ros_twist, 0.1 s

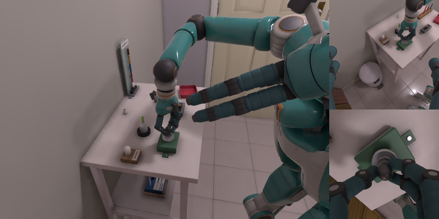R 440 -227 77, -1 0 -100, -81 -59 1, 11, tips 0 -15 145, 12 14 146, -12 12 146. L 383 106 424, 43 -67 -61, -87 -48 -10, 126, tips 0 75 145, 12 -74 147, -12 -74 147. Base. Camera 518 350 584, -10 -81 -58, -99 15 -4

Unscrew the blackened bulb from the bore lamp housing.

right_twist: {linear: {x: 0.003, y: 0.000, z: 0.006}, angular: {x: 0.01, y: 0.00, z: 2.27}}
right_gripper: {position: 0.000}
right_thumb: {thumb_x: 0.000, thumb_y: 0.000, thumb_z: 0.000}
right_index: {index_x: 0.000, index_y: 0.000, index_z: 0.000}
right_middle: {middle_x: 0.000, middle_y: 0.000, middle_z: 0.000}
left_twist: {linear: {x: 0.000, y: 0.000, z: 0.000}, angular: {x: 0.00, y: 0.00, z: 0.00}}
left_gripper: {position: 0.126}
left_thumb: {thumb_x: 0.000, thumb_y: 0.000, thumb_z: 0.000}
left_index: {index_x: 0.000, index_y: 0.000, index_z: 0.000}
left_middle: {middle_x: 0.000, middle_y: 0.000, middle_z: 0.000}
cmd_vel: {linear: {x: 0.000, y: 0.000}, angular: {z: 0.00}}
